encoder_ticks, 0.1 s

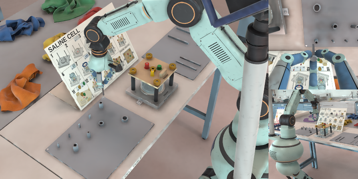R joints -14 31 85 -2 56 -45, 529 135 140, 0 0 -100, 49 87 0, 12, tips 0 -12 146, 12 7 146, -14 8 146. Torso joints 269. Base. Camera -181 870 1100, 43 -57 -70, -80 -60 -1
1887,2400,3019,2020,2680,1534,12,0,-12,146,12,7,146,-14,8,146,269,0,0,2048

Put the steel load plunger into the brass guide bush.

1920,2338,3064,2026,2698,1498,0,0,0,140,-5,-2,136,2,-2,136,269,0,0,2048
